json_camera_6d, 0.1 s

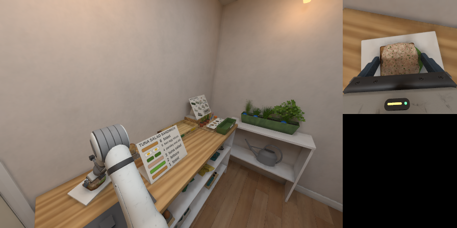R -498 417 744, -56 65 51, 41 -32 85, 105. Base. Camera 1597, 0 -94 -35
{"arm": {"position": [-0.498, 0.417, 0.744], "rotation": [-0.719, -0.689, 0.092, 0.413, -0.317, 0.854], "gripper": 0.105}, "base": [0.000, 0.000, 0.000]}

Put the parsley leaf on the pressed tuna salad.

{"arm": {"position": [-0.498, 0.410, 0.742], "rotation": [-0.719, -0.689, 0.092, 0.412, -0.317, 0.854], "gripper": 0.105}, "base": [0.000, 0.000, 0.000]}
